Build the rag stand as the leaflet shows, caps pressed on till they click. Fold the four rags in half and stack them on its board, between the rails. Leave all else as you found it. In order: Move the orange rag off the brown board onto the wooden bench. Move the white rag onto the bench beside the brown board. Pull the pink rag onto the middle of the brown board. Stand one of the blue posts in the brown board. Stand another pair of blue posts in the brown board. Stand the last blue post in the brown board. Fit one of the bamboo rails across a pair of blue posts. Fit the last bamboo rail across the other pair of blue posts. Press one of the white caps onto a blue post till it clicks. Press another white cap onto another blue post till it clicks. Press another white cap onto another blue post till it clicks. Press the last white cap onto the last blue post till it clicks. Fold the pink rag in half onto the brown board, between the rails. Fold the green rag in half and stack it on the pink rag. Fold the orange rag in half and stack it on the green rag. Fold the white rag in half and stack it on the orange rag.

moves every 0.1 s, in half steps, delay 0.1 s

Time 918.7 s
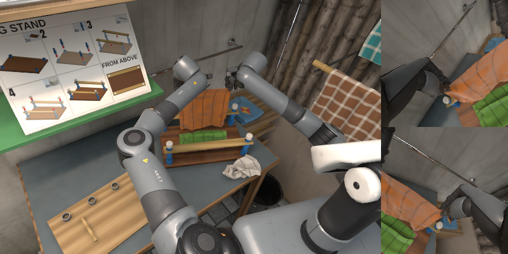C545 R555664473499600505478495597000t515547623i524554626m506554627r487548621e623648388 L505664464499600505515505401000t516460624i524449625m506451625r487452621e474627352

R502520496 L498520494
R503518490502500500500 L499518488
R503518486 L499518484502500500500
R503516484502500500500 L499514484504500500500
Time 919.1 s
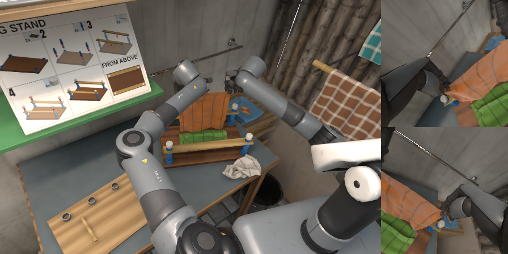C545 R555668472499600506478494597000t515547623i524554626m506553627r487548621e625651387 L505668462499600506516506401000t516460624i524449625m506451625r487452621e472628351

R503512482504498500500 L501512482
R505510480 L501510478502500502500
R505506478502500502500 L501508478504502502500
R505506478502500502500 L501506478
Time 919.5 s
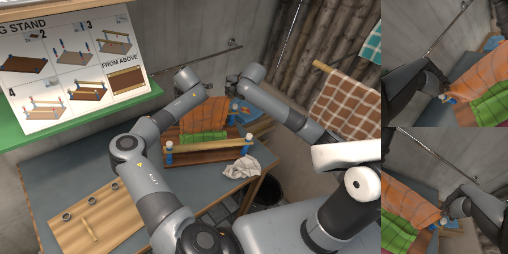C545 R556671469499600508477492597000t515547623i524554626m506554627r487548621e628653386 L506671459499600508515508402000t516460624i524449625m506451625r487452621e469629349

R505506478504498500500e524508494 L501504478502500500500
R505506478 L501506476502500500500
R505506478502500500500 L501508478504500500500
R505508478504500500500 L501508478504502500500
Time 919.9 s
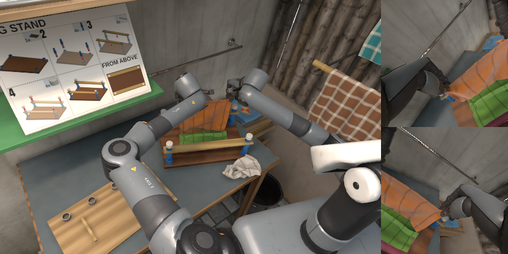C545 R557672464498599510477489597000t515547623i524554626m506553627r487548621e633656384 L507672454498599510514510402000t516460624i524449625m506451625r487452621e464631345

R505510480504498502500 L499510478504502500500
R505510480502498502500 L499510480
R505510482504498500500 L501510482504502502500e485498485
R505512482 L501512480504502502500
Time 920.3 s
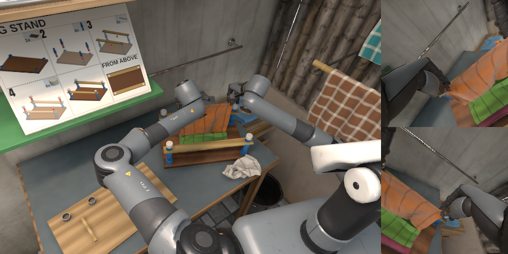C545 R557674460497599513476487596000t515547623i524554626m506553627r487548621e636659382 L507674450499599513513513402000t516460624i524449625m506451625r487452621e461632343

R503514482504500500500 L499512480504502500500
R505512480504500500500 L501514480504502500500
R505514480504498500500 L501514482
R505514484504498502500 L499514482504502500500
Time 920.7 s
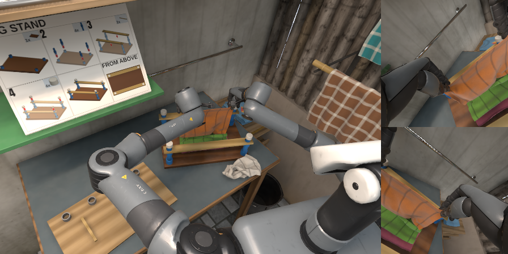C545 R558677456497599516476484596000t515547623i524554626m506553627r487548621e639662380 L508677447498599516511516402000t516460624i524449625m506451625r487452621e458633340

R503516484504498502500 L499516482504502500500
R503516484504500500500 L499516482504500502500
R503516484504500500500 L499516484504500500500
R505518486504498500500 L499518486504502500500
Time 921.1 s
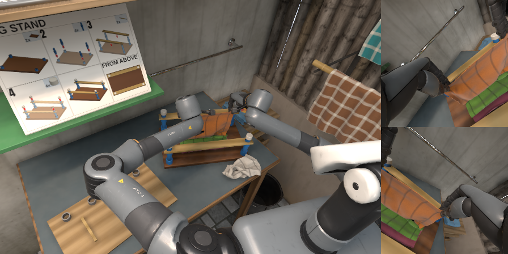C545 R559680453495598519475481595000t515547623i524554626m506553627r487548621e642665377 L509680443498598519510519402000t516460624i524449625m506451625r487452621e456635337

R505518486504498500500 L501518486504502500500
R505518488504500502500 L501518486504500500500
R505518488504500502500 L499518486504500502500
R503518486504498500500 L499518486504500502500
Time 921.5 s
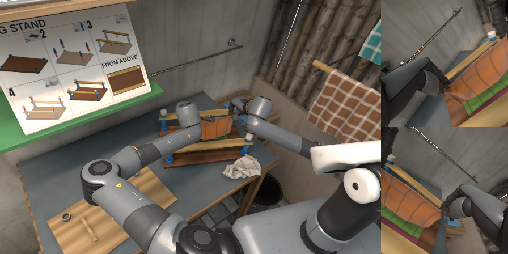C545 R559684450494597522474478594000t515547623i524554626m506553627r487548621e645667374 L509684440498598522509522403000t516460624i524449625m506451625r487452621e455638335

R503518486504498500500 L499518486504500500500
R505518488504500500500e513504487 L499518486504500500500
R503516488504500500500 L499518486504500500500
R503516490 L499514490504500500500
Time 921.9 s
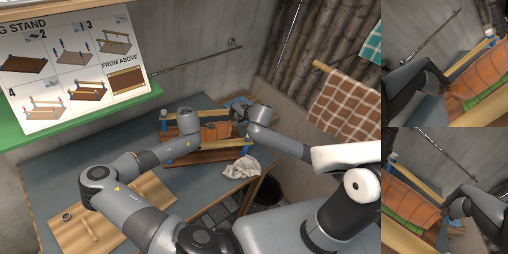C545 R560688447494597525474475593000t515547623i524554626m506553627r487548621e647669372 L510688438498597525509525404000t516460624i524449625m506451625r487452621e454640333

R502512492502500502500 L499512492
R502506496 L498508494502500502500
R502504498502500500500
L498502498500500500500
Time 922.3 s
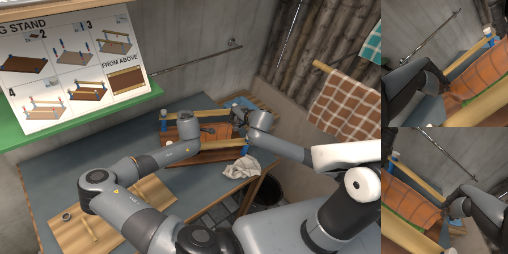C545 R560690446493596526474473593000t515547623i524554626m506553627r487548621e649671370 L510690436497596527508527404000t516460624i524449625m506451625r487452621e453642331

hold
hold
hold
R502504498 L498504498502500500500
R500508498502498500500 L498508496
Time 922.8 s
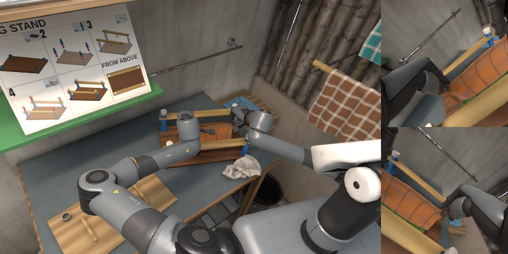C545 R560691446493596526474473593000t515547623i524554626m506553627r487548621e649671369 L510690436498596527508527404000t516460624i524449625m506451625r487452621e453642331

R498514498504498502500 L498514496504500500500
R498518498 L500518498
R498522500502500500500 L500522502
R496522506 L500522504502498502500
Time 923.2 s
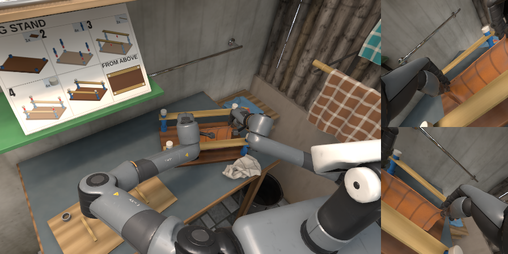C545 R560694445492596528474471592000t515547623i524554626m506553627r487548621e649672368 L510694436498596529508529405000t516460624i524449625m506451625r487452621e453645330

R496520508 L498520508
R497516510498502500500 L497518510498498500500
R497516512 L497516512e507500510
R497516514498502500500 L499516514498500500500
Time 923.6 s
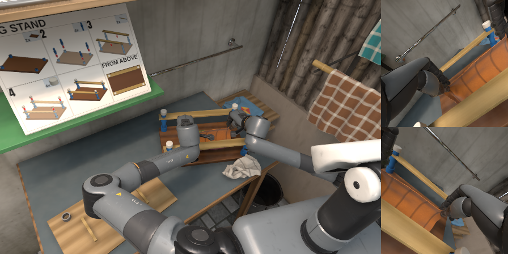C545 R559698447493596527474472592000t515547623i524554626m506553627r487548621e648674368 L510698438497596528510529405000t516460624i524449625m506451625r487452621e454647331

R497516514 L497516514498500500500
R497516514498500500500 L497514514
R499516514 L497514514500498500500
R497514514 L497514516
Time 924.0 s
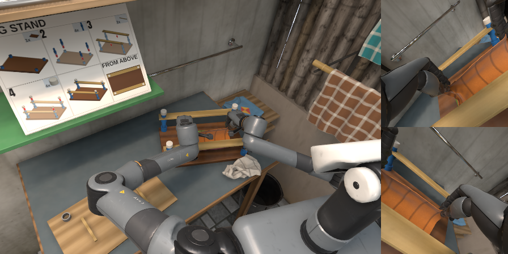C545 R558702451493596526475473593000t515547623i524554626m506553627r487548621e645674369 L509702441497596527510527404000t516460624i524449625m506451625r487452621e457649334

R497514516500502500500 L497514516498498500500
R497514516 L495514516
R497512516 L497514516
R497512516498500500500 L497514514
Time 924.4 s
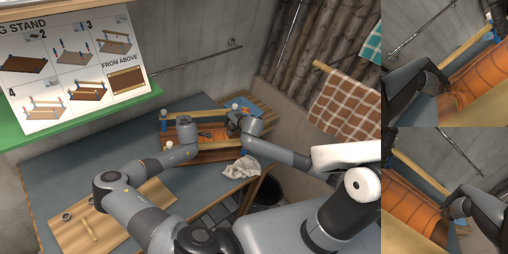C545 R558705454493596526476473593000t515547623i524554626m506553627r487548621e643675369 L509705444497596526511526404000t516460624i524449625m506451625r487452621e459650336

R497514514 L497514514
R497514514 L497514516500498500500
R497514516e492496505 L497512516
R499514516502502500500e492496507 L497512516
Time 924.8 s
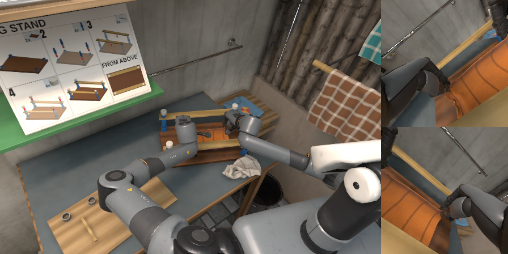C545 R557708457493597525476474594000t515547623i524554626m506553627r487548621e641675370 L508708448497597526512526404000t516460624i524449625m506451625r487452621e461652337

R497514516 L497514516
R497514516 L497514514
R497512516 L497512516502498500500
R497512514 L495514516
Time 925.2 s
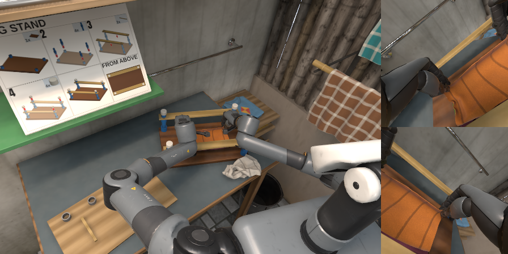C545 R556711461494597525476474594000t515547623i524554626m506553627r487548621e638675372 L507711451497596526512526404000t516460624i524449625m506451625r487452621e464653339

R499514514502500500500 L497514516
R499514514 L497514514
R497512514 L497512514
R497510512 L497510512502498500500e510500507
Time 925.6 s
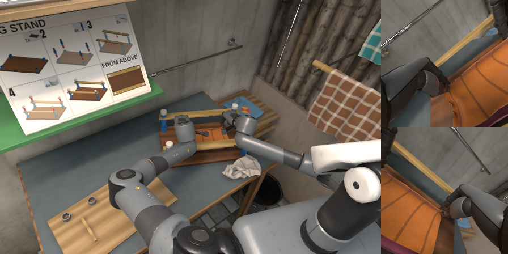C545 R556714464494596526476473593000t515547623i524554626m506553627r487548621e636675372 L507714455496596526513527404000t516460624i524449625m506451625r487452621e467655341

R498508508 L498508508
R500506506 L500504506
hold
L500500500
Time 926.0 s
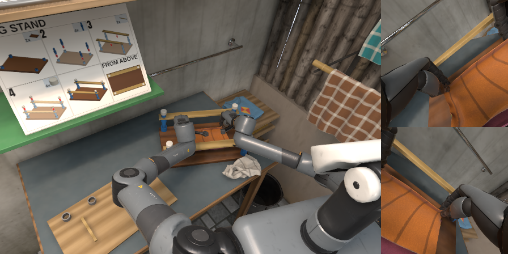C545 R556716466494596526476473593000t515547623i524554626m506553627r487548621e634675373 L506716457496596527514527405000t516460624i524449625m506451625r487452621e469655342

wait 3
R500504500502500500500 L500504500
R500508498 L502506500
R500508498 L502508498
R500506498 L502508498
